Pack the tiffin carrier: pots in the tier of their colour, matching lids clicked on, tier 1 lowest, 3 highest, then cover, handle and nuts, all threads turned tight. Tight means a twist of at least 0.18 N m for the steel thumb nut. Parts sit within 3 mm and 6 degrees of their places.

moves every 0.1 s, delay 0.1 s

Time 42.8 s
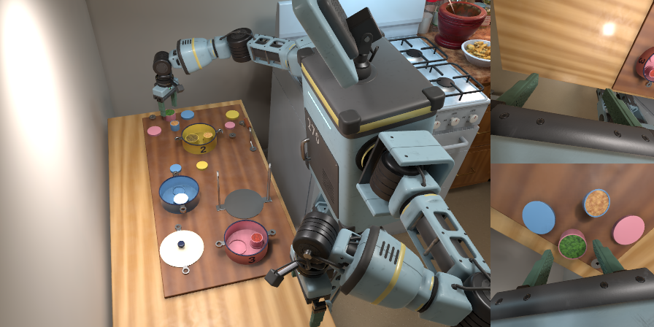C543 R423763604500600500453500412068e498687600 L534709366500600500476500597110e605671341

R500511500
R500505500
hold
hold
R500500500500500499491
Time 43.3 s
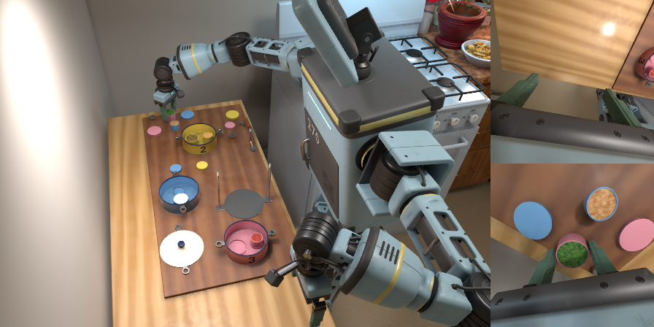C543 R423766604500600500453500412055e497689600 L534709366500600500476500597110e605671341

hold
R500500500500500500500
R500500500
R500500500500500500496
hold
hold
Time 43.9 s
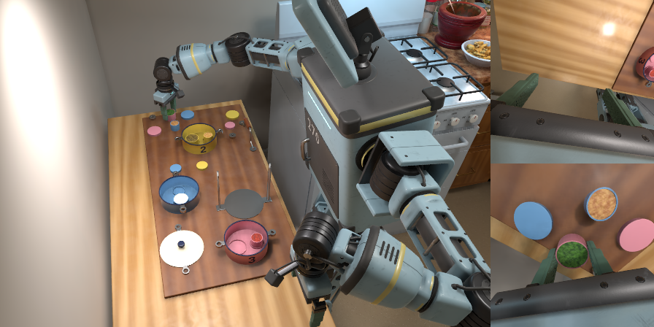C543 R423766604500600500453500412049e497689599 L534709366500600500476500597110e605671341

R500488500
R501476498
R504465488e509480513
R508462474
R512469459
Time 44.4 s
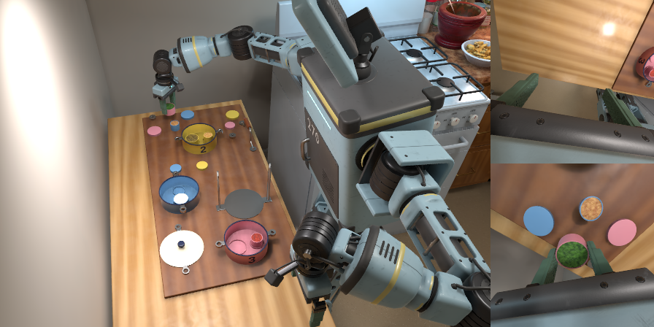C543 R425753599500600500453500412049e500681604 L534709366500600500476500597110e605671341

R515482448
R516490443
R517493442
R517494441e494497495
R517494441499500499500e490496491
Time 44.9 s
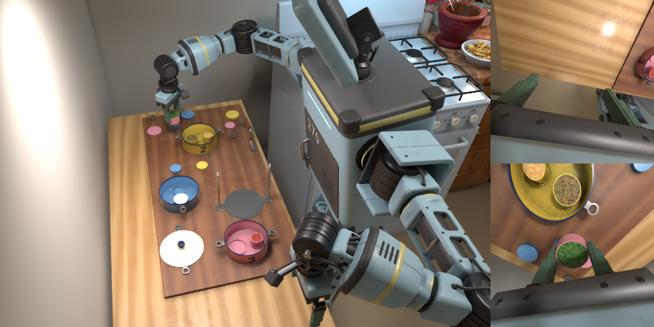C543 R435746566500600501453501412049e501679605 L534709366500600500476500597110e604671341

R516493442
R516493443499498500500
R516494443499496500500
R516493443500494500500
R516493442500492500500e479498473
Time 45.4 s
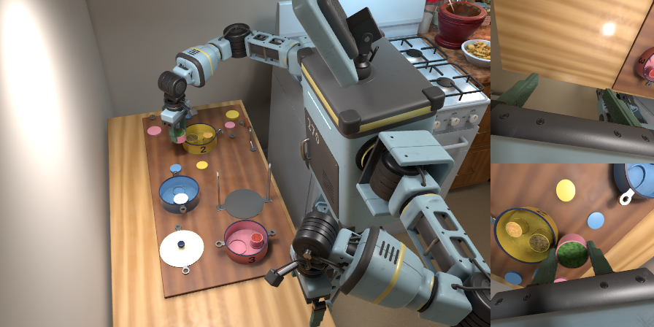C543 R443743537500600500458500409049e492680596 L534709366500600500476500597110e605671341

R516493442500490499500
R517494443499488499500
R517495443499487500500
R518495443500487500500
R520495443500487500500e482498458
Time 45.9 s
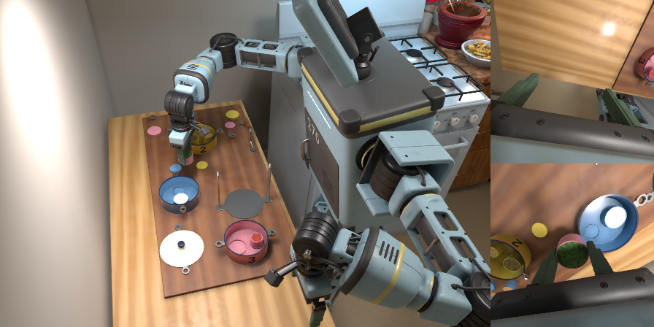C543 R454739502500600500482500402049e482680577 L534709366500600500476500597110e605671341

R521497444499487500500e485498458
R523499445499487500500e488500456
R526502447500487500500
R529503448500487500500
R531506450500488500500
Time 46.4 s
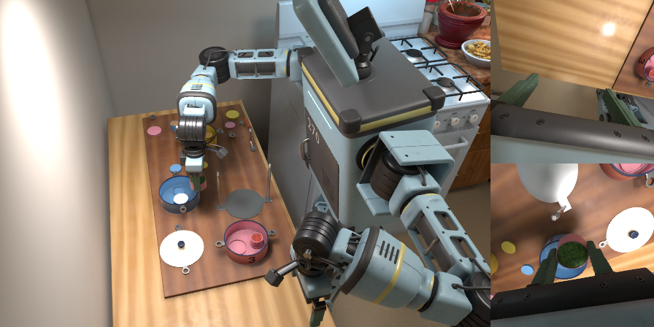C543 R467739475500600500504500400049e476681552 L534709366500600500476500597110e605670341

R533507451499488500500
R535510453499489500500e502505455
R537511455500490500500
R536513457500493501500
R534515460499496500500
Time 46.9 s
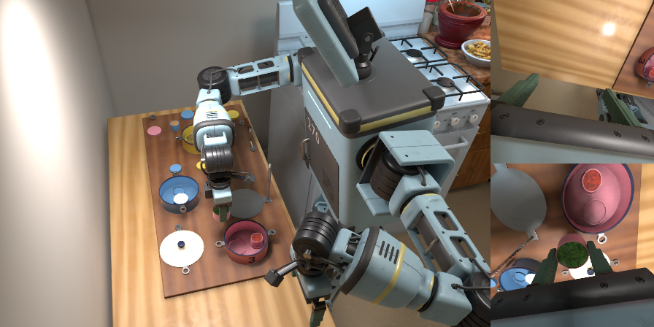C543 R487745450500600500523501403049e479685526 L534709366500600500476500597110e605671341

R524515471499498500500
R514515484
R505509494
hold
hold
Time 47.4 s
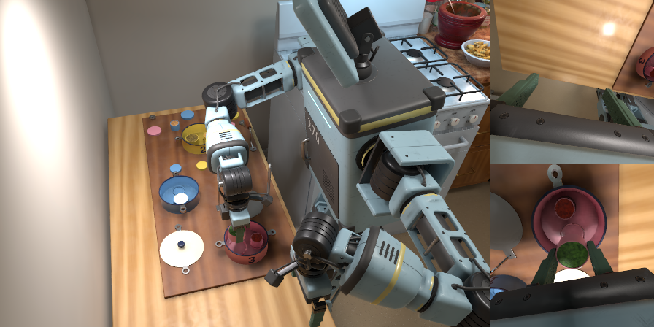C543 R494751442500600500525500403049e482689517 L534709366500600500476500597110e605671341

R500500500
R500502500
R500512500
R501522500
R501527500
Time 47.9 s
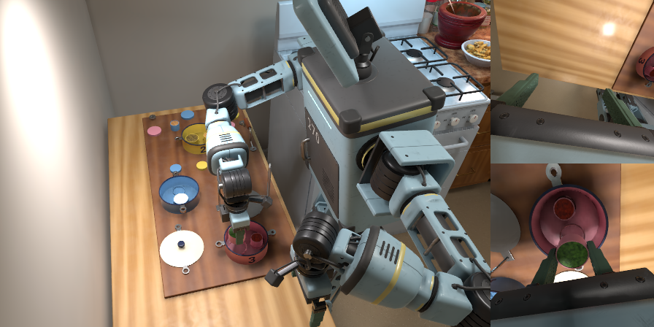C543 R495756441500600500525500403049e483691517 L534709366500600500476500597110e605671341

R500527500
R500521499
R501513500
R500505500
hold
